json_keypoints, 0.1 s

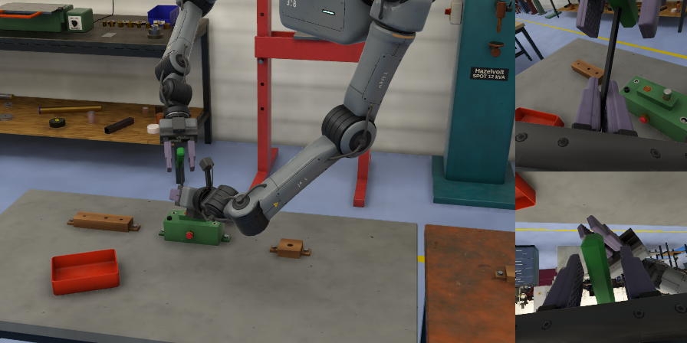R 344 -187 249, 34 66 -67, -90 43 -3, 46. L 373 -158 187, 5 -96 -26, -91 6 -40, 10. Base. Camera 1126 1268 971, -52 -75 -41, -82 57 0
{"right": {"points": [303.1, -266.5, 329.5, 373.6, -201.4, 250.4, 314.0, -173.1, 248.1]}, "left": {"points": [367.1, -42.2, 218.0, 359.8, -157.0, 180.8, 386.9, -158.8, 192.8]}, "base": [0.0, 0.0, 0.000]}

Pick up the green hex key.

{"right": {"points": [307.7, -257.7, 320.7, 378.3, -192.7, 241.4, 318.7, -164.4, 239.1]}, "left": {"points": [367.3, -42.1, 218.0, 364.4, -157.3, 183.0, 382.6, -158.5, 191.1]}}
